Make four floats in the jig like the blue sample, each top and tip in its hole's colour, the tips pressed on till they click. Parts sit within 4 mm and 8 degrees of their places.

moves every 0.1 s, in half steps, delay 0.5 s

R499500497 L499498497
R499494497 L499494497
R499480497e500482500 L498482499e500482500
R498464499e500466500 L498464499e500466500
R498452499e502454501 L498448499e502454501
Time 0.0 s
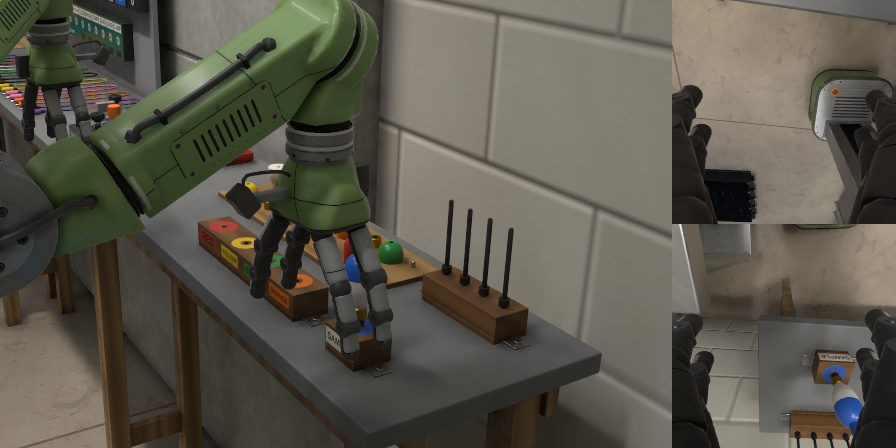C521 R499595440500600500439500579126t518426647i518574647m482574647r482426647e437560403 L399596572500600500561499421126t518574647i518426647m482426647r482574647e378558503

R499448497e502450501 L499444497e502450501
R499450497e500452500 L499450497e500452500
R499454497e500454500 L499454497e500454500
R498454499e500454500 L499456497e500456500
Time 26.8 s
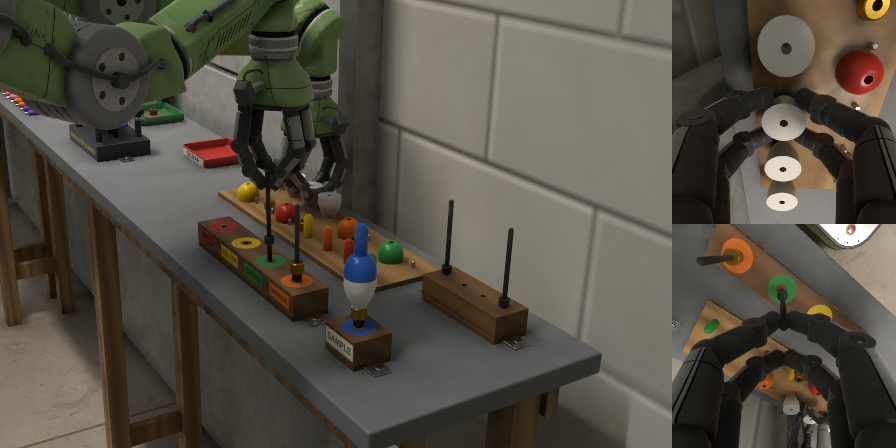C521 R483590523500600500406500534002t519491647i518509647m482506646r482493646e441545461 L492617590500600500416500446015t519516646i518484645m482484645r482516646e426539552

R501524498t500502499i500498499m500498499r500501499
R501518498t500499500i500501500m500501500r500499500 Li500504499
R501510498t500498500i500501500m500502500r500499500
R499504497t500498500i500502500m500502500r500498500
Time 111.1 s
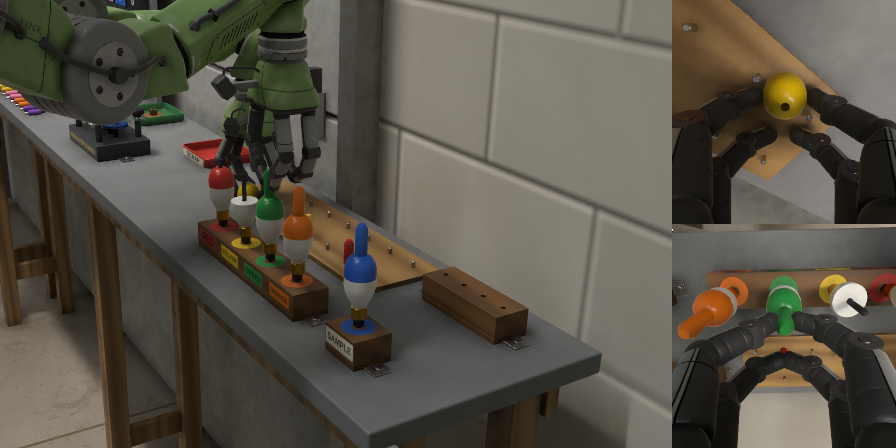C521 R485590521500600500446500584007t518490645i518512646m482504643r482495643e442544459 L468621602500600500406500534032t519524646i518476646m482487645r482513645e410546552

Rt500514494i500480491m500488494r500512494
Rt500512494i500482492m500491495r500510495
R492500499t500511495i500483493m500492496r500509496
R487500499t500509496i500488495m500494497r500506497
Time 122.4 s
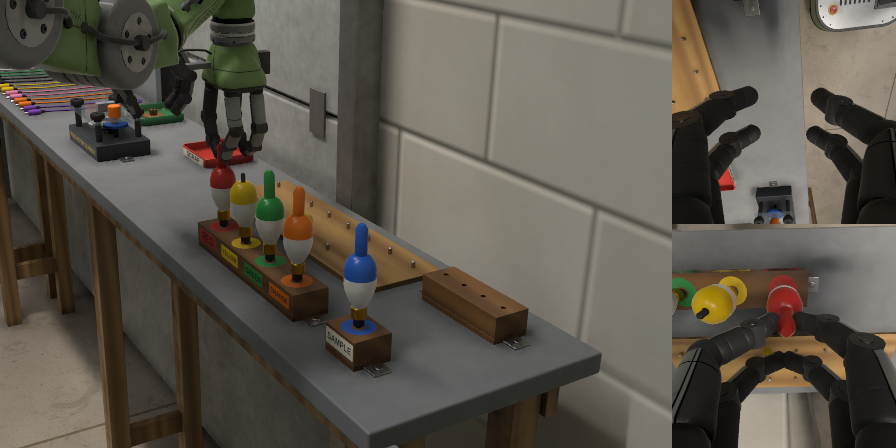C521 R467590551499600501446499584006t518491645i518513645m482504643r482495643e442540479 L434580573500600500409500458042t519529647i518471647m482471646r482529647e379544526

hold
hold
hold
hold
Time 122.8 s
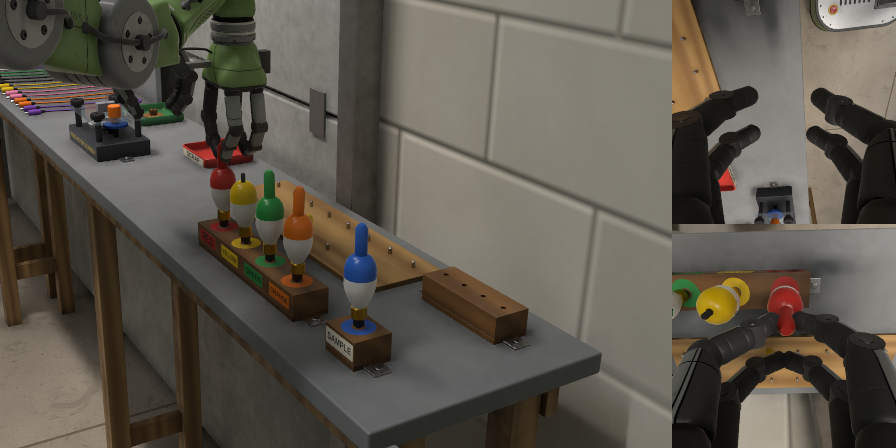C521 R467590550499600500446500584007t518491645i518513645m482504643r482495643e441540478 L435581573500600500409500458042t519529647i518471647m482471646r482529647e379544526

R505498498t500528482i500459473m500469477r500532477
R509498495t500523488i500466482m500476485r500525485
Rt500519491i500472486m500481489r500519489
Rt500516493i500475489m500484492r500516492
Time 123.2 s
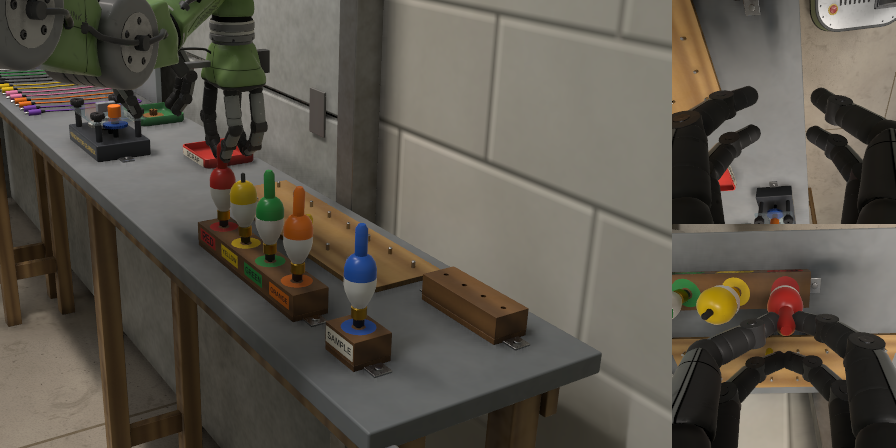C521 R467590550500600500446500584007t518491646i518513646m482504643r482495643e441540478 L435581573500600500409500458042t519529647i518471647m482471646r482529647e379544526

Rt500515493i500478490m500487493r500513493
Rt500514494i500480492m500489495r500511495
R499500497t500512495i500482493m500491496r500509496
R494500500i500483493m500492496r500509496
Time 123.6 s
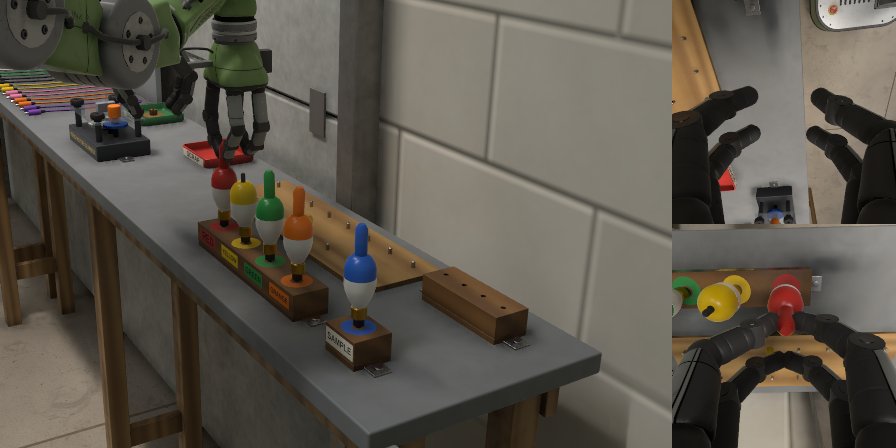C521 R468590550500600500446500584007t518491646i518513646m482504643r482495643e442540478 L435581573500600500409500458042t519529647i518471647m482471646r482529647e379544526

R487500499t500509496i500487495m500494497r500506497
R489500500t500503499i500496499m500498499r500502499
Rt500499500i500501500m500500499r500499500
Rt500499500i500501500m500501500r500499500
Rt500498500i500501500m500501500r500499500
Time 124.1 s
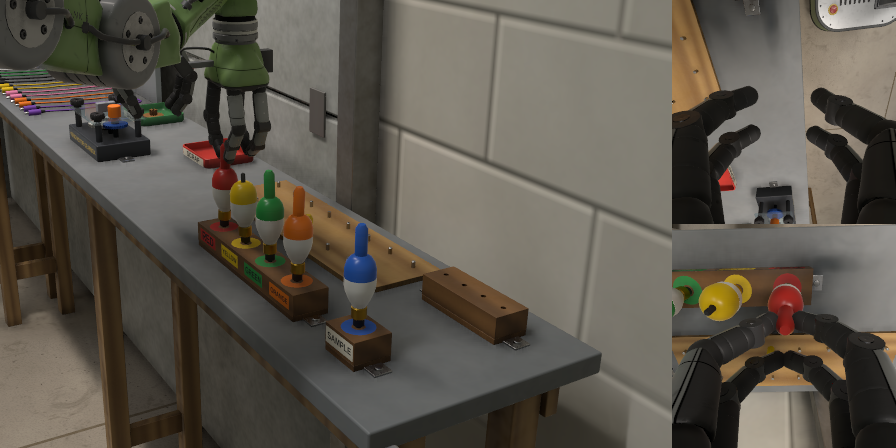C521 R468590550500600500446500584009t518489647i518514646m482505644r482494644e442540478 L435581573500600500409500458042t519529647i518471647m482471646r482529647e379544526

Rt500498500i500502500m500502500r500498500
Rt500494499i500505499m500507500r500494500
Rt500493499i500507499m500510501r500491501
Rt500495500i500504500m500510502r500491502
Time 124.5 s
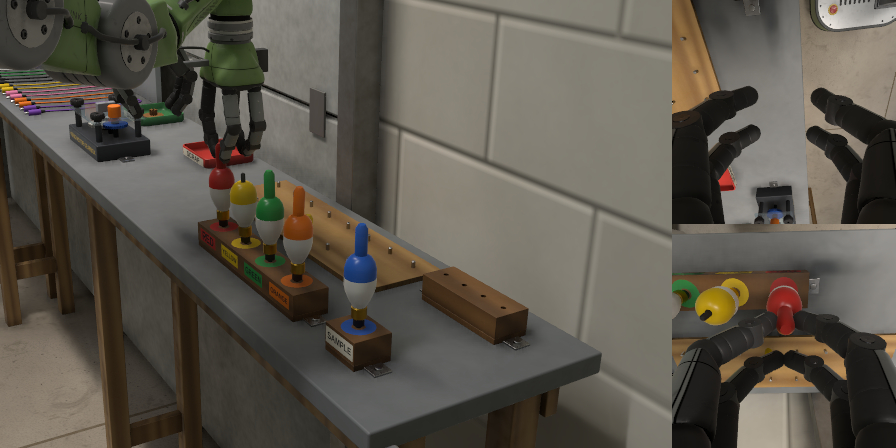C521 R466590550500600500446500584011t518488647i518515647m482506644r482493645e441540478 L435581573500600500409500458042t519529647i518471647m482471646r482529647e379544526

Ri500501500m500507502
Rr500496501
Ri500499500m500502501
hold
Rm500501500r500499500
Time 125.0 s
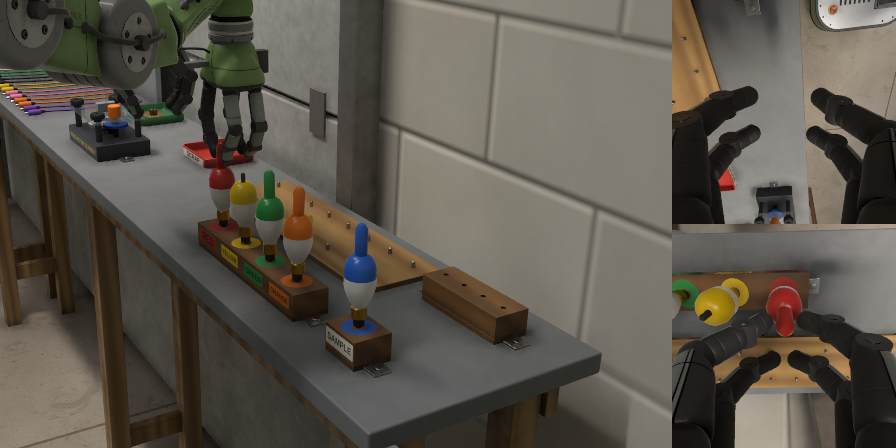C521 R466590550500600500446500584019t518484647i518518646m482510644r482489645e441540478 L435581573500600500409500458042t519529647i518471647m482471646r482529647e379544526

Rm500501500
R499494497
R499470497
R504452500
R529470507
R559508514t500501500i500498500m500499500r500501500
